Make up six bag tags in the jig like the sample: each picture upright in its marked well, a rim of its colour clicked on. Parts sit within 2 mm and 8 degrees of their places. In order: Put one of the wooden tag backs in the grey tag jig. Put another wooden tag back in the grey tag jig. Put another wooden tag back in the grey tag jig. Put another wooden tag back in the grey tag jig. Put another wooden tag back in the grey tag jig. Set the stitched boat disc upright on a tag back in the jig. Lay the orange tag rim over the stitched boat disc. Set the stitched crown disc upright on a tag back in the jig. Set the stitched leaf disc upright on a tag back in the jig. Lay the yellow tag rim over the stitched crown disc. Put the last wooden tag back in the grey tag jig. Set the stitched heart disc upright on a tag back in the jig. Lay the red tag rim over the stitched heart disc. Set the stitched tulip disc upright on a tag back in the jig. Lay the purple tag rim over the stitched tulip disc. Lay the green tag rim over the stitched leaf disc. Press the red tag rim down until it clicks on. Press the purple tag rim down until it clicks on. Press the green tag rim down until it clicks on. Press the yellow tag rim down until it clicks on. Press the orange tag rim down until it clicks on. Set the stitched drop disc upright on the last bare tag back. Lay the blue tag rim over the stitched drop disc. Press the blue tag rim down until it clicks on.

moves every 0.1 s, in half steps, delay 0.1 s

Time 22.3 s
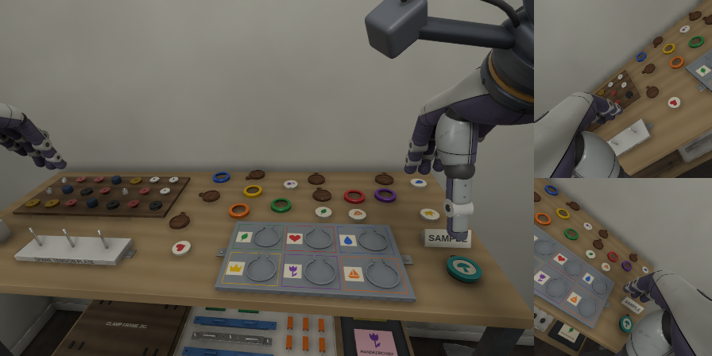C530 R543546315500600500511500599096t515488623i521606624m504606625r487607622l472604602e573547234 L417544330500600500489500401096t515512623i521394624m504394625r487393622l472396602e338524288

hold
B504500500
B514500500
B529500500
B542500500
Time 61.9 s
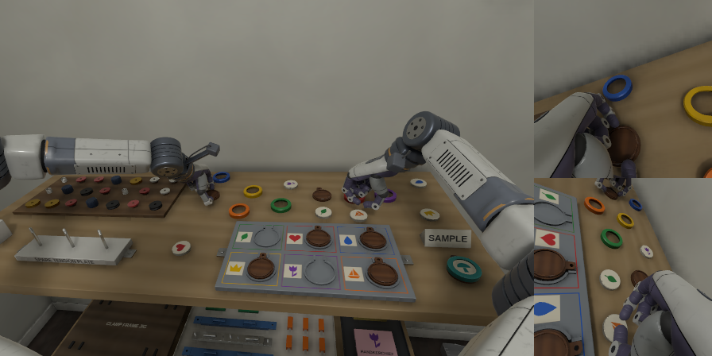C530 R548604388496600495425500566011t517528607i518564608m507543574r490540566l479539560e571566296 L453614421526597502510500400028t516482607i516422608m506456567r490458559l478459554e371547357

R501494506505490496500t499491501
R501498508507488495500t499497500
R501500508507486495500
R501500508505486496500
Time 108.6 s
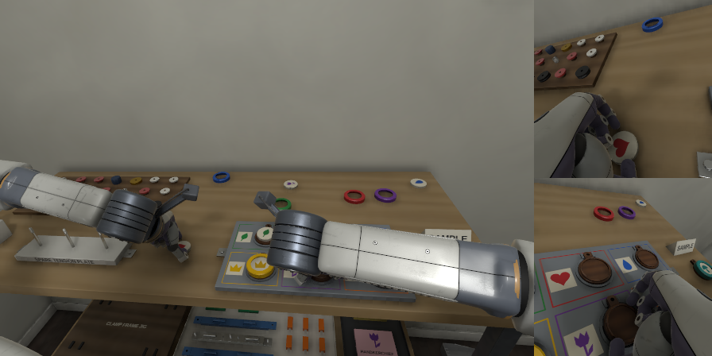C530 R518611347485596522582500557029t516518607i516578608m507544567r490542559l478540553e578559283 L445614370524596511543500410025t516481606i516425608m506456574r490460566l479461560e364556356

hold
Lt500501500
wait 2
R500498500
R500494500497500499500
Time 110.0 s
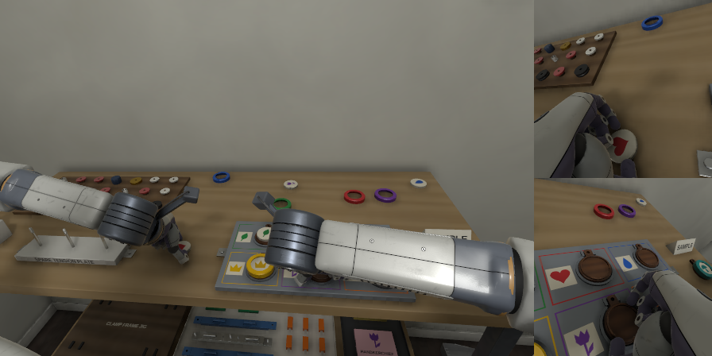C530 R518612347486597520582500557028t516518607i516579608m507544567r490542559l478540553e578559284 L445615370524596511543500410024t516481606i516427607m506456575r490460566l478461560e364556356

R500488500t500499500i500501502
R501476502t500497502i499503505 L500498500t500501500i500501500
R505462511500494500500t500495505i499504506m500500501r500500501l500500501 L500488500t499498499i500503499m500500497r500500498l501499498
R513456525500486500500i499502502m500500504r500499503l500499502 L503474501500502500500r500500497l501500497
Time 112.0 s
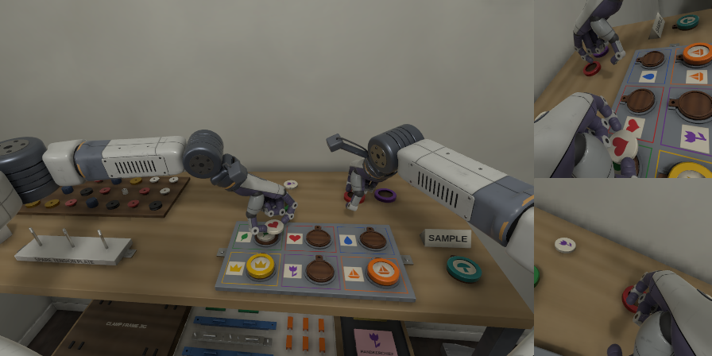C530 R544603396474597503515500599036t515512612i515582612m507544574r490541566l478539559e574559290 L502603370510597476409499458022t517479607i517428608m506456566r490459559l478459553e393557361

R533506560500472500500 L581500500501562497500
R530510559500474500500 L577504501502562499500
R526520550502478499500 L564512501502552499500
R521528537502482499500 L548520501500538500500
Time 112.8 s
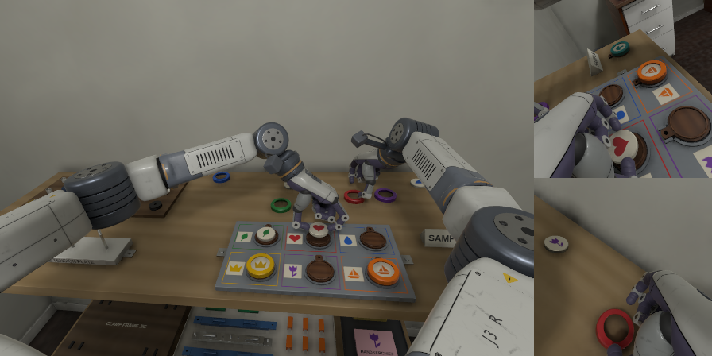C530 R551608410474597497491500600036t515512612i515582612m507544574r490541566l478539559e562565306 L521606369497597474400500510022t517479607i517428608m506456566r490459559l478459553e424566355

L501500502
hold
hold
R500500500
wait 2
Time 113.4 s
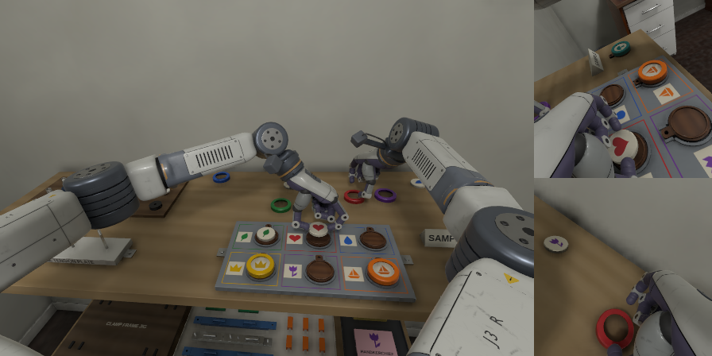C530 R551608410474597498491500600036t515512612i515582612m507544574r490541566l478539559e562564306 L521606369497597474400500510022t517479607i517428608m506456566r490459559l478459553e424565355

R498508501 L500508500497498499500
R496516500 L501516497496496500500
R496522500 L501520497
R500526500 L501516497498498501500
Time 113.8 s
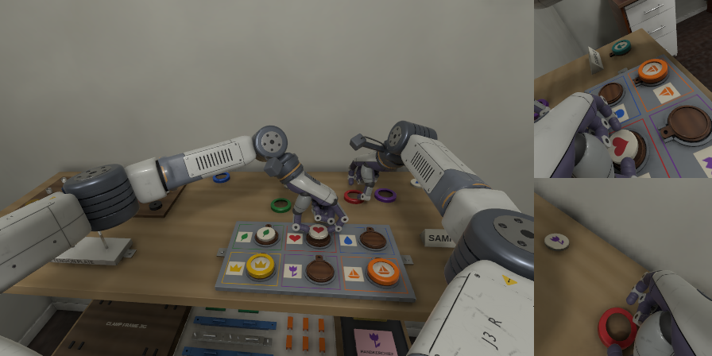C530 R551610410474597497491500600036t515512612i515582612m507544574r490541566l478539559e562565306 L521608369498596472400500508022t517479607i517428608m506456566r490459559l478459553e424567355

R500524500 L499512498
R500518500 L500508500
R500508500
hold
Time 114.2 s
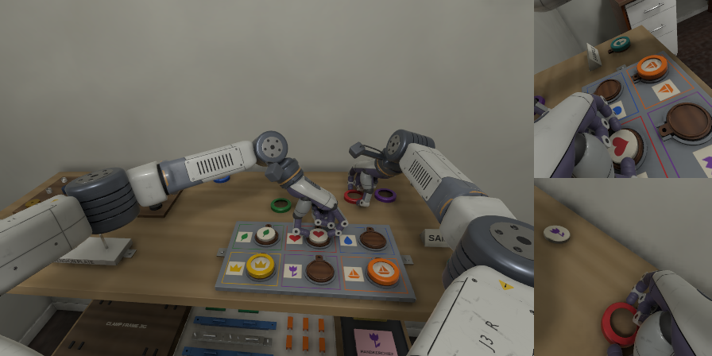C530 R551615410474597498491500600036t515512612i515582612m507544574r490541566l478539559e562568306 L521610369498596472400500507022t517479607i517428608m506456566r490459559l478459553e424568354

hold
Rt500499500
hold
Rt501504495i501495495 Lt500499500i500502499
Rt501505495 L500500500t500501500i500501500
Rt501503497i501498498 L500492500t500502500i500498500e501488502
Rt499500502i500498502m500500499r500500499 L500482500t499503500i500497500e496478502
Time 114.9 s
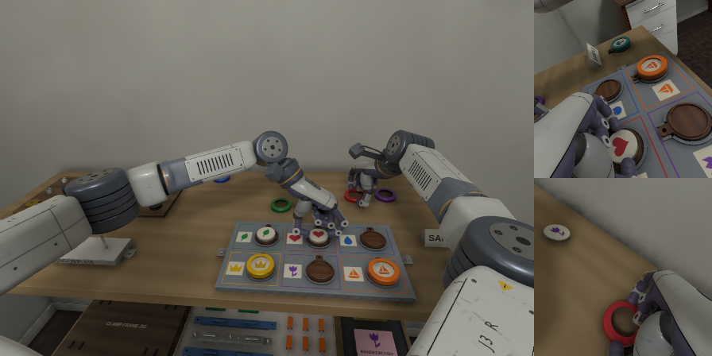C530 R551615410474597497491500600032t516515608i515581609m507544574r490541566l478539559e562568306 L521609369498596472400500507023t517480607i517428608m506456566r490459559l478459553e424568355

Rt499501503i500496502m500500497r500500497l501500498 L497470508500492500500t500501500i500496500m500500502r500500501l500500501e492474506
Rt499502501i500495499 L495466519497480499500m500500505r500501503l500501503e484474509
R498492501t501504498m500500497r500500497l501500497 L492472541497462499500i499499500m500500506r500502503l500501504
R498482501m500500497r500500497 L487486560496446500500m500500505r500501503l501501504
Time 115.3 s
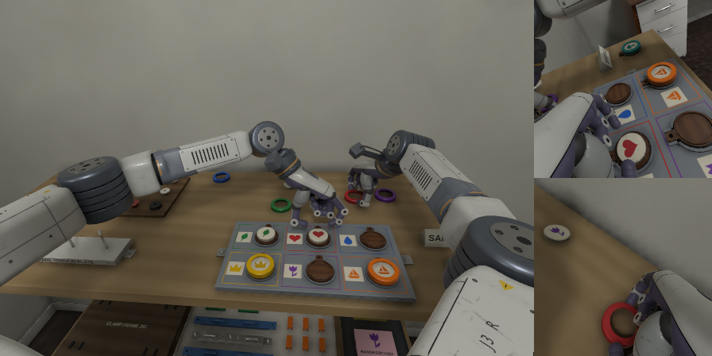C530 R551615410474597498491500600033t515514610i515579610m507544571r490540564l479539557e562568306 L521604372501596471400500497026t516482607i517425608m506457569r490460561l478460555e422563356

R500466500m500500497l500500498 L484498568496440500500m500500503r500500502l501501503
R500448500t500503500m500500497r500501497l500501498 L483500571495438498500m500500502r500500502l500500502
R494448492500498500500e508472494 L486500572497436497500r500500502l500500501e466472506
R483466477500494500500e520480480 L486498572497434497500l500500501
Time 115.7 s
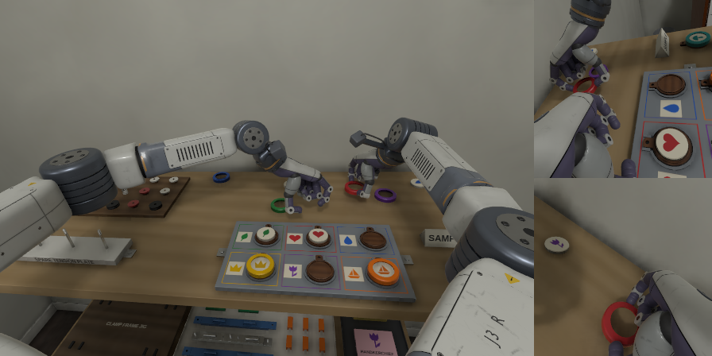C530 R550605410474597497490500600032t516514609i515579609m507544567r490541560l479540554e563563306 L518603388516595472414500449026t517481607i516424608m506457574r490461564l478461559e412558359

R471486458500492500500e533490461 L485500570497436499500r500499501
R458496440501488502500e542496451 L485500570497436497500r500499501
R448500427498486501500 L486500572498436496500
R444500422498486501500 L486500572498434496500
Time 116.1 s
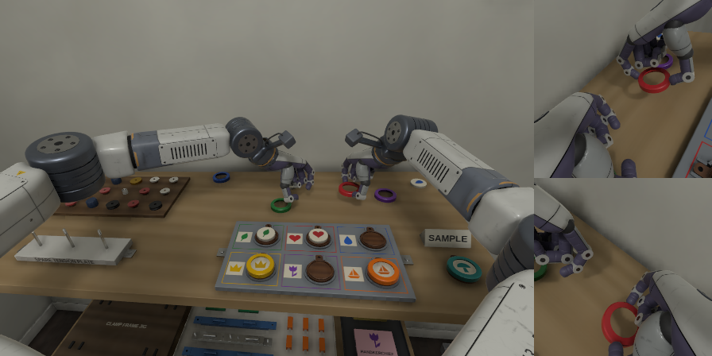C530 R542603398475597495483500598033t516514609i515579609m507544567r490541560l479540554e571561296 L515603404530594481446500416026t517481607i516424608m506457574r490460566l479461560e412552358

R444500422500486500500 L487500569498436496500
R444500422501486502500 L487500569500436496500
R445500424498486501500 L487504569500434496500
R445500424498486501500e521492458 L488510568500434496500
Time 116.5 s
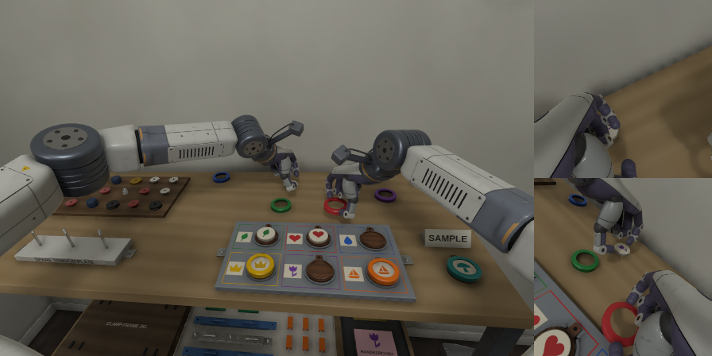C530 R530603381475597493473500596033t516514609i515579609m507544567r490541560l479540554e577562285 L512603419538592496491500400026t517481607i516424608m506457574r490460566l479461560e419549356

R451504432498486501500 L489520564500442496500e562540482
R461512445498488501500 L491528550501452497500e558552479
R477514467 L493528529500468500500e547540482
R489508485 L499516512500486500500
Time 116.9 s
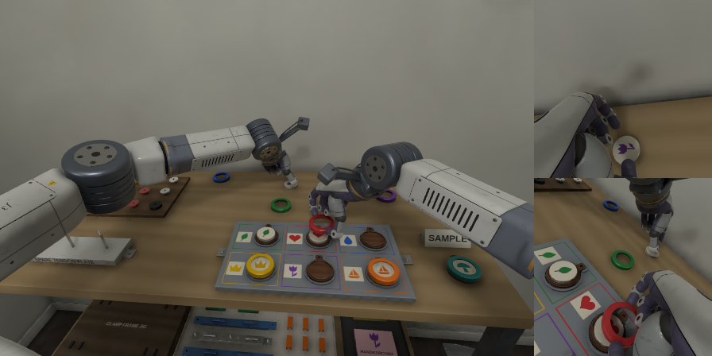C530 R522605370476597491466500594033t516514609i515579609m507544567r490541560l479540554e580561279 L510607431539591510525500403026t517481607i516424608m506457574r490460566l479461560e430558352

R497502497501498502500
R498500501
L500502500
hold
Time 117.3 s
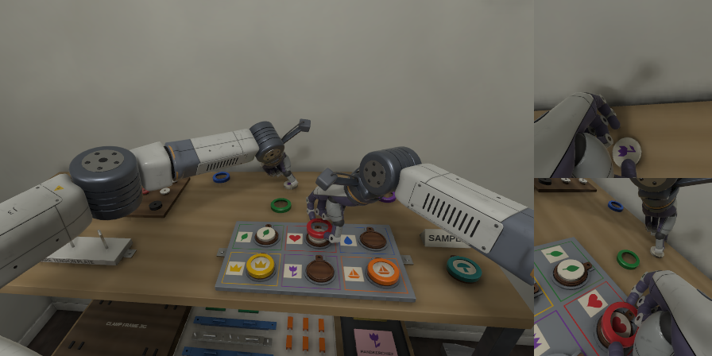C530 R521605369476597491465500594033t516514609i515579609m507544567r490541560l479540554e580562278 L510608431539591511527500404026t517481607i516424608m506457574r490460566l479461560e431558352

R500506500 L500504500500504500500
R496516500499500498500 L500510500500512500500
R496522500 L500518500500512500500e486518508
R498518501e499502503 L500526500e493528503
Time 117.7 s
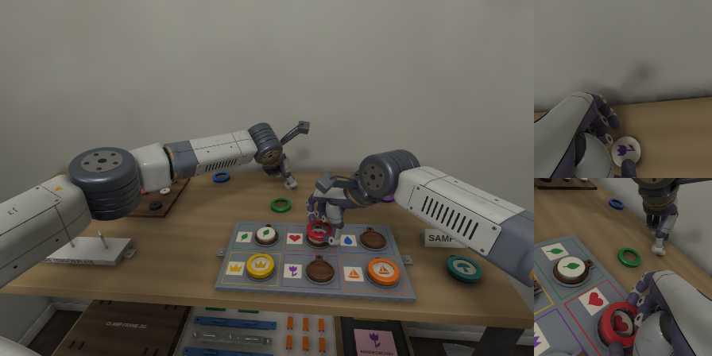C530 R521608369476597491465501594033t516514609i515579609m507544567r490541560l479540554e580563279 L510610431540591509521500402026t517481607i516424608m506457574r490460566l479461560e429560352

R500512500e501506497 L500526500500502500500e498526501
R500508500 L500520500e500524500
L500512500e502514499
hold
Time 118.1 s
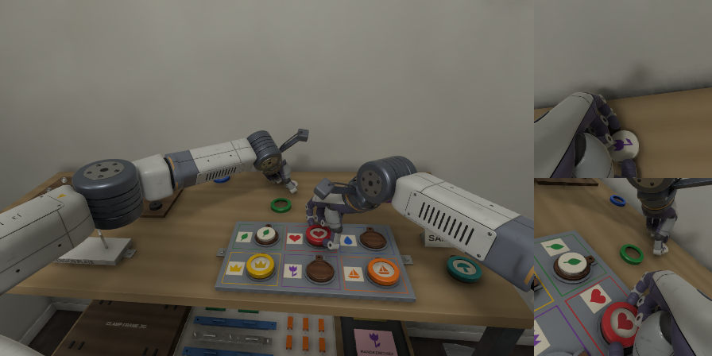C530 R521610369476597491465501594033t516514609i515579609m507544567r490541560l479540554e580564279 L510615431540592508520500402026t517481607i516424608m506457574r490460566l479461560e429565352

R500500500
hold
hold
Rt500502500i500498500 Lt500495500i501505500
R500496500502500499500t500499500i500500501
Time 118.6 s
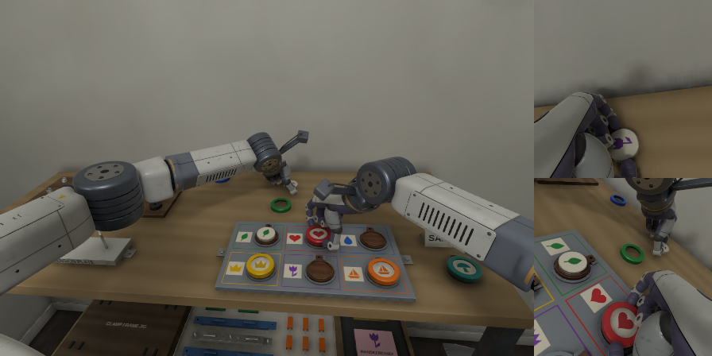C530 R521610369476597491465501594032t516514609i515579609m507544567r490541560l479540554e580563279 L510615431540591508520500402026t517481607i516425608m506457574r490460566l479461560e429565352

R500486500t500498503i500502503 Li501505500
R503476501500502500500 L500498500t500501499i500501499
R510470509500506500500i500501502 L500488500t500499499i500504498m500500498r500500498l500500498
R522470516500514500500m500500503r500500502l500500502 L501474497500502500500m500500497r500500497l501500497
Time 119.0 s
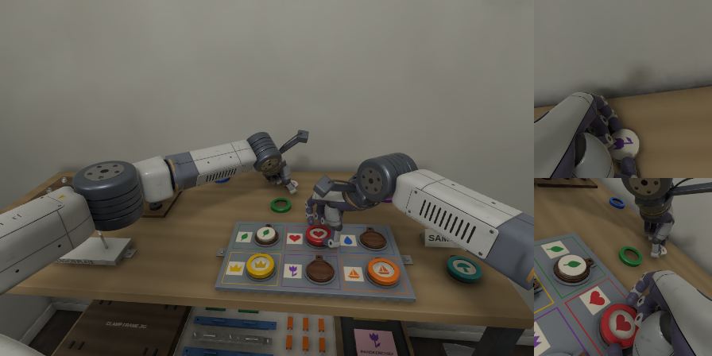C530 R521607369477597491466500594036t516512612i515581612m507544567r490541560l479540554e580562279 L510614431540591508520500402022t516479607i517428608m506457574r490460566l479461560e429564352

R536480528500520500500m500500505r500500503l500498503 L503456481500512500500t500498499m500500497
R547492536500526500500m500500505r500500503 L505446461500524500500t500497499i500502500m500500497r500500497l501500498
R552498543500528500500t499499500m500500504l501499503 L505456437500538500500m500500497l500499498
R553500542500528500500r500500502e500500504 L509474415500548500500t500498499r500499498e424480525
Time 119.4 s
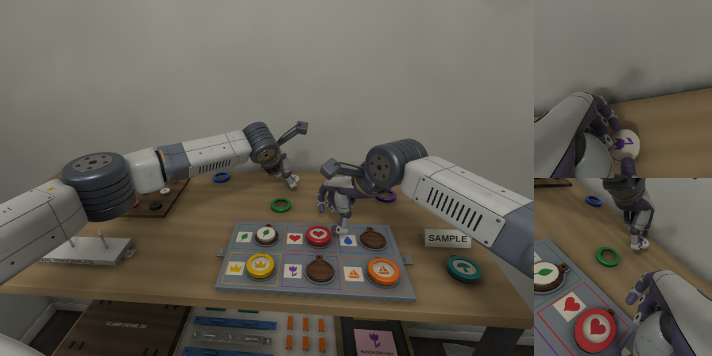C530 R529603376475597495481500598036t516512612i515581613m507544572r490541563l478539557e580561280 L511605425540591504508500400022t517479607i517428608m506456570r490460562l479461556e419560357

R553500542500528500500r500500502e497496512 L508488405498552501500
R553500542500530500500r500500502l500500501e493494514 L511496401498552501500
R552500543500530500500m500500501e493496514 L512500403499552498500i501504499
R553500542500528500500r500499501e493496518 L512502403497554499500t500498499m500500499r499499499l500500499
